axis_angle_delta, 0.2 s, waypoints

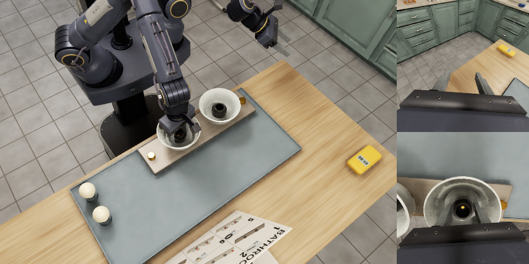R 476 -67 80, 0 0 -100, 15 -99 0, 52. L 461 409 192, 57 57 -59, 70 -71 0, 60. Base. Camera 948 -348 1006, -41 31 -86, 59 80 1

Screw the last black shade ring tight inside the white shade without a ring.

right position: 0.0 0.0 0.1; rotation: -0.06 -0.05 -1.00 1.6; gripper: 4.1
left position: 0.0 0.0 0.0; rotation: 0.88 0.44 -0.16 0.2
base: 0.0 0.0 0.0
